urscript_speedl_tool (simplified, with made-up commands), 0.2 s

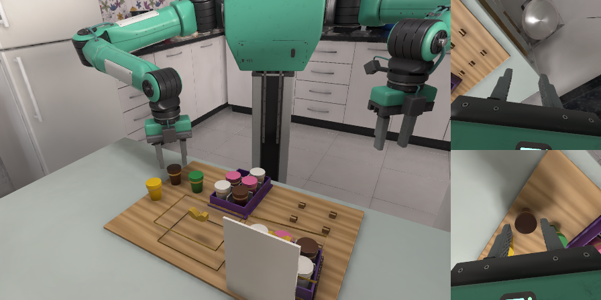R -155 394 680, 0 100 -1, 97 0 22, 49. L 344 299 568, 0 100 -1, 99 0 16, 45. Base. Camera 469, -2 47 88, 100 4 0

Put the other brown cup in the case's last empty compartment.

right: speedl(in_tool([0.001, -0.001, 0.064, 0.00, 0.00, 0.00]), a=5)
right: rq_move(142)
left: speedl(in_tool([0.000, 0.000, 0.000, 0.00, 0.00, 0.00]), a=5)
left: rq_move(151)
set_base([0.000, 0.000, 0.00])
